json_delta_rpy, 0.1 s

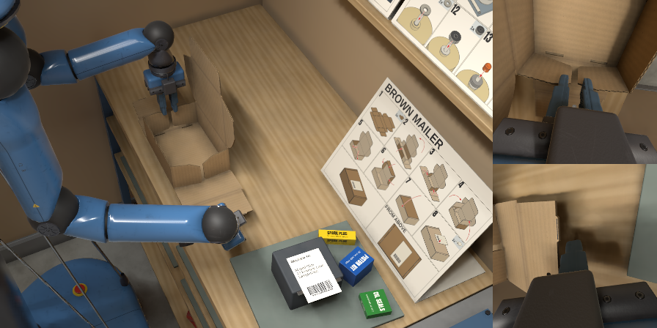R 447 -248 32, 31 47 -83, 14 -89 -44, 0. L 453 153 71, 0 -6 -100, -100 3 0, 20. Base. Camera 95 -1051 1255, 29 59 -75, 90 -43 1

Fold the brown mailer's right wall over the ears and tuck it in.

{"right": {"position": {"x": 0.0, "y": 6.0, "z": 10.8}, "rotation": {"roll": 0.0, "pitch": -0.3, "yaw": 0.1}}, "left": {"position": {"x": 0.2, "y": -3.3, "z": 0.1}, "rotation": {"roll": 0.8, "pitch": 0.1, "yaw": 0.0}}}
